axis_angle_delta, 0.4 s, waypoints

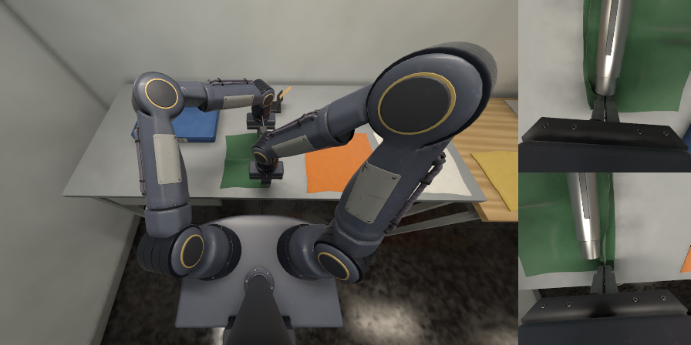R 302 -23 885, 0 0 -100, 0 -100 0, 2. L 525 -8 876, 0 0 -100, 0 100 0, 2. Base. Head 0 63. Camera 36 0 1489, 45 0 -89, 0 -100 0

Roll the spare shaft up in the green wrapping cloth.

right position: -0.2 -1.9 1.1; rotation: 1.00 -0.09 0.01 3.6; gripper: 0.4
left position: 0.4 -2.3 1.9; rotation: 1.00 0.01 0.01 2.7; gripper: 0.4
base: 0.0 0.0 0.0
